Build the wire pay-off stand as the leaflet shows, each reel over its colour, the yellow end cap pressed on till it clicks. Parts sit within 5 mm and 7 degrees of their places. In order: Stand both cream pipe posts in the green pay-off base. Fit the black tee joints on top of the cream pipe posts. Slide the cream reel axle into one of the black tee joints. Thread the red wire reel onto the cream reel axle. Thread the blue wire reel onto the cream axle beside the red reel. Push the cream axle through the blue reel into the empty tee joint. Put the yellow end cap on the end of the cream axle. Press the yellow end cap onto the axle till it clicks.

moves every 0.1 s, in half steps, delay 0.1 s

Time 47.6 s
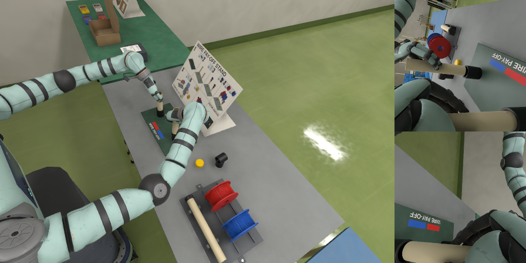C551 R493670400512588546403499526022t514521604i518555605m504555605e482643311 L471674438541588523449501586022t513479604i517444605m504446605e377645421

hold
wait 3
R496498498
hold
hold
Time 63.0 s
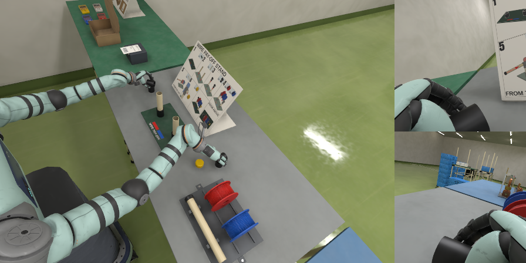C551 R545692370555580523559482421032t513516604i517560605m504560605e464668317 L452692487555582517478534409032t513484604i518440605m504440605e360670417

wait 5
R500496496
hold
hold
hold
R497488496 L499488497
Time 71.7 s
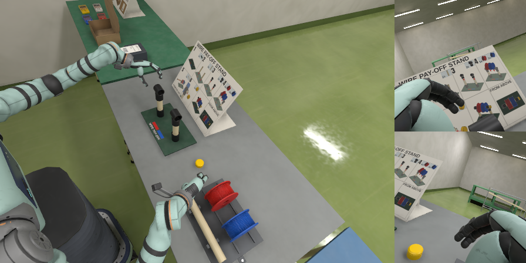C551 R514674327499582557583469547044t513511605i518568605m503568605e462688237 L465651441549582471418532453058t513496604i518425605m503426605e360655424

R525528407499502493500
R526530410499502493500
R524528413498502495500
R522524421498502495500e464498464
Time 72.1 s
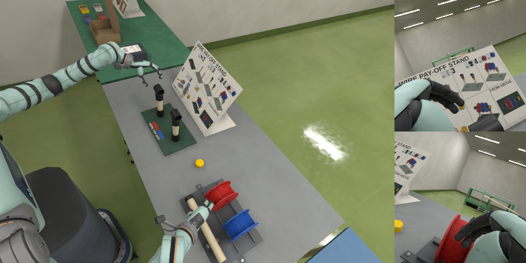C551 R520681307504583556581465546045t513511605i518568605m503568605e451687224 L465651441549582471418532453058t513496604i518425605m503426605e360655424

R517520437498502495500e473500477
R510512458e482500486
R505504478499500497500
hold
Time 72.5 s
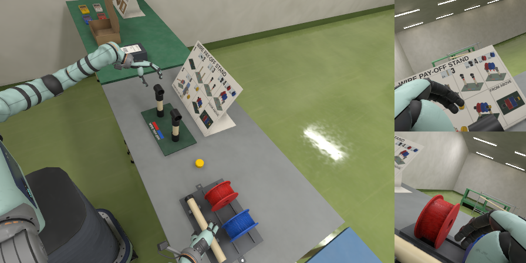C551 R523685294507583556581462546045t513511605i518568605m503568605e446687220 L465651441549582471418532453058t513496604i518425605m503426605e361655424

hold
hold
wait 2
R496498503 L496498500
hold
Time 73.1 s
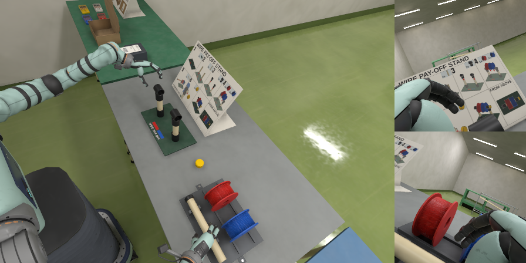C551 R523685294507583555580462546045t513511605i518568605m503568605e446687221 L465651441549582471418532453058t513496604i518425605m503426605e360655424

hold
hold
R499504506
R500514513
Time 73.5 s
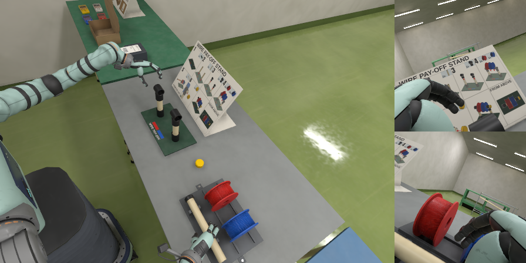C551 R523685295507583555580462546045t513511605i518568605m503568605e446688221 L464651442549582471418532453058t513496604i518425605m503426605e360655424

R501528521
R500538527
R500536527
R499528520t500503500i500497500m500497500
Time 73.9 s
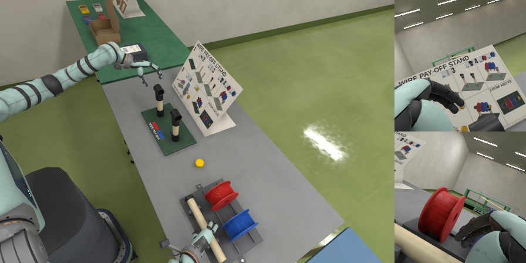C551 R524693300507583555580462546045t513511605i518568605m503568605e445691226 L464651442549582471418532453058t513496604i518425605m503426605e360655424

R498516513t500505500i500495500m500495500
R499508506t500505500i500495500m500495500
Rt500502500i500498500m500499500
Rt501511498i500493499m500496499
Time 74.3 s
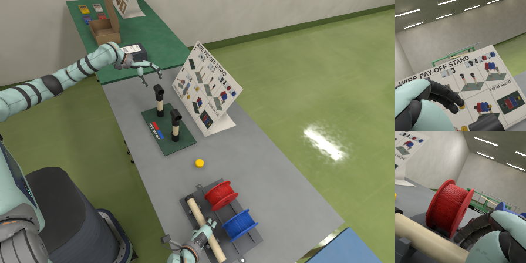C551 R524697302507583555580462546036t513515605i518563605m504563605e445693228 L464651442549582471418532453058t513496604i518425605m503426605e360655424

Rt500504500i500496500m500495500
Rt500504500i500495500
Rt499497500i500496500m500496500
Ri500495500m500495500
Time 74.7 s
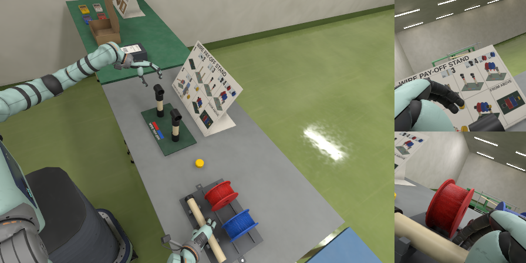C551 R524696302507583555580462546026t513520605i518559605m504559605e445693228 L464651442549582471418532453058t513496604i518425605m503426605e360655424

Ri500501500m500495500
Rm500495500
Rt501505499i500496499m500499499
Rt501516497i499489497m500496498
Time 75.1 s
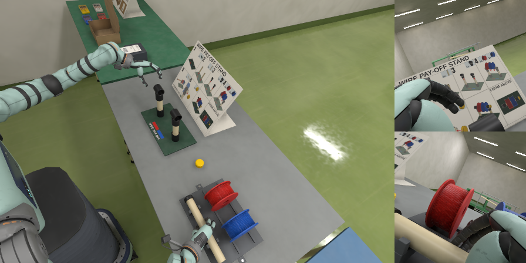C551 R524696302507583555580462546027t512517604i518558605m504555606e445693228 L464651442549582471418532453058t513496604i518425605m503426605e360655424

Rt502525493i499483495m500493497
Rt502526492i499484495m500491497
Ri499483494
Rt503525491m501490496
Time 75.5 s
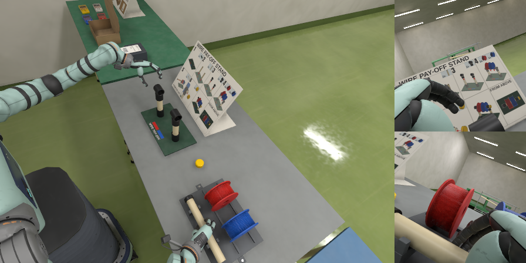C551 R524696302507583555580462546022t512520604i517555605m503555605e445693228 L464651442549582471418532453058t513496604i518425605m503426605e360655424

Ri500483494
hold
hold
R497486501
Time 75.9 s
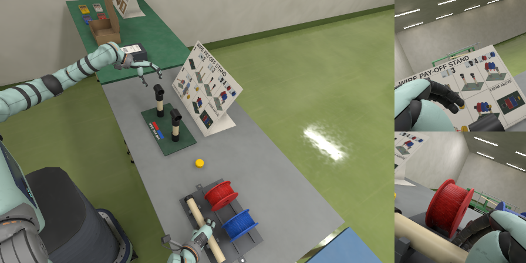C551 R524697302507583555580462546021t513521604i519555605m504555605e445693228 L464651442549582471418532453058t513496604i518425605m503426605e360655424

R497472501
R498458499e519490498
R496450498e521488497
R496456498
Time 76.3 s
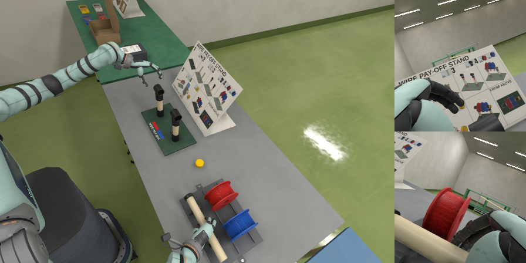C551 R524689302507583555580462546021t513520604i519554605m504555605e448691227 L464651442549582471418532453058t513496604i518425605m503426605e360655424

R498470499
R498482499
R498492499
hold
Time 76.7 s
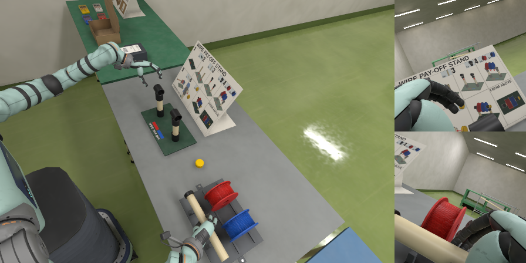C551 R524685302507583555580462546021t513520604i519554605m504555605e450689226 L464651442549582471418532453058t513496604i518425605m503426605e360655424

hold
B501503500
B503511500
B505524499
L491500509 B508536499
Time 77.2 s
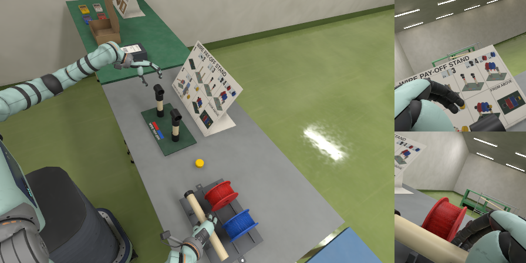C551 R523686304507583556581462546021t513520604i519554605m504555605e447689231 L464651443548583471417532454058t513496604i518425605m503426605e358655429

B511545499
B512553499
B513558499
B514560499
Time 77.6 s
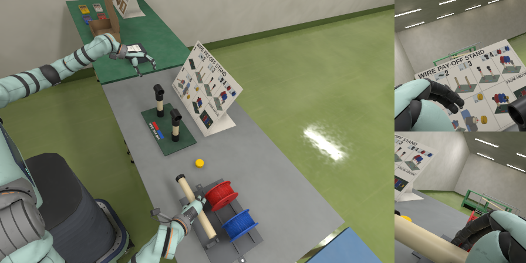C551 R512685324507583555581462546021t513520604i519554605m504555605e436689251 L453652464548582471417532454058t513496604i518425605m503426605e347655449

B514559499
B513556499
B512550499
B510541499
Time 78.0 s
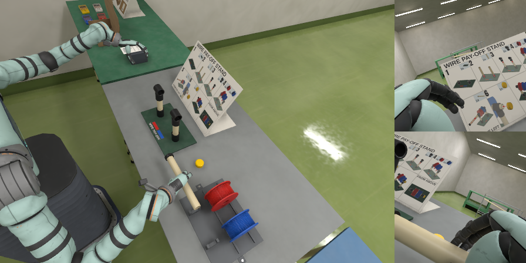C551 R499685347508583555581462545021t513520604i519554605m504555605e423689273 L440652487548582470417532454058t513496604i518425605m503426605e335655472

B507531499
B504519500
hold
hold
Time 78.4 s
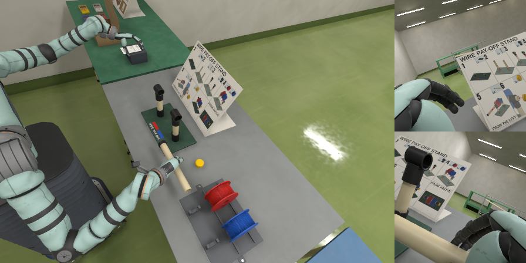C551 R493685358508583555581462545021t513520604i519554605m504555605e418689281 L434652498549582470417532454058t513496604i518425605m503426605e331655480

hold
hold
hold
hold
